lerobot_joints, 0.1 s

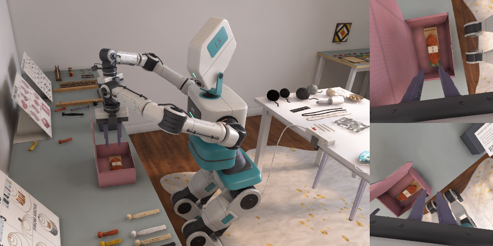R joints 121 31 -98 72 -61 104 -91, 501 -181 244, -4 10 -99, -72 -70 -4, 27. L joints 116 15 -99 68 115 -93 -37, 526 58 186, 2 -7 -100, -100 -1 -2, 40. Torso joints 194. Base. Camera 577 1277 907, -26 -85 -46, -96 27 4
{"right_j1.pos": 121.3, "right_j2.pos": 31.1, "right_j3.pos": -97.9, "right_j4.pos": 71.6, "right_j5.pos": -61.0, "right_j6.pos": 104.3, "right_j7.pos": -90.6, "right_grip.pos": 21, "left_j1.pos": 115.6, "left_j2.pos": 14.8, "left_j3.pos": -99.0, "left_j4.pos": 67.6, "left_j5.pos": 115.5, "left_j6.pos": -93.4, "left_j7.pos": -36.9, "left_grip.pos": 31, "t1.pos": 193.8, "forward.pos": 0.0, "left.pos": 0.0, "turn_left.pos": 0.0}

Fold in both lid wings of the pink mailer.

{"right_j1.pos": 120.7, "right_j2.pos": 25.9, "right_j3.pos": -101.4, "right_j4.pos": 59.9, "right_j5.pos": -60.5, "right_j6.pos": 102.0, "right_j7.pos": -81.6, "right_grip.pos": 21, "left_j1.pos": 118.6, "left_j2.pos": 19.9, "left_j3.pos": -98.1, "left_j4.pos": 65.0, "left_j5.pos": 117.7, "left_j6.pos": -96.7, "left_j7.pos": -42.8, "left_grip.pos": 25, "t1.pos": 193.9, "forward.pos": -0.3, "left.pos": 0.0, "turn_left.pos": 0.0}
